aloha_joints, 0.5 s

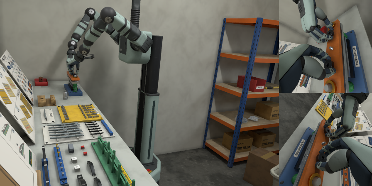R joints 132 17 11 110 -17 -14 -73, 471 -107 137, 0 -1 -100, 32 95 -1, 20, tips 12 21 105, 21 53 106, 5 55 105, -8 34 49. L joints 125 12 38 111 10 6 -50, 470 -5 137, 0 -1 -100, -59 81 0, 21, tips 14 -22 104, 20 -55 105, 5 -56 105, -8 -35 48. Torso joints 801. Base. Camera 734 1629 470, -41 -87 -26, -91 40 8
[2.175, 0.214, 0.655, 1.944, 0.170, 0.108, -0.864, 0.26, 0.014, -0.022, 0.104, 0.020, -0.055, 0.105, 0.005, -0.056, 0.105, -0.008, -0.035, 0.048, 2.299, 0.290, 0.186, 1.912, -0.303, -0.242, -1.271, 0.25, 0.012, 0.021, 0.105, 0.021, 0.053, 0.106, 0.005, 0.055, 0.105, -0.008, 0.034, 0.049, 0.801, 0.000, 0.000, 0.000]

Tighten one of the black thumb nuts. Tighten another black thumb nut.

[2.058, 0.127, 0.549, 1.508, -0.139, -0.757, -1.670, 0.07, 0.014, -0.035, 0.101, 0.019, -0.049, 0.104, 0.005, -0.050, 0.103, -0.008, -0.036, 0.047, 2.367, 0.156, 0.432, 2.183, 0.344, 0.404, -0.123, 0.07, 0.016, 0.035, 0.101, 0.019, 0.045, 0.103, 0.005, 0.050, 0.103, -0.008, 0.036, 0.047, 0.800, 0.000, 0.000, 0.000]
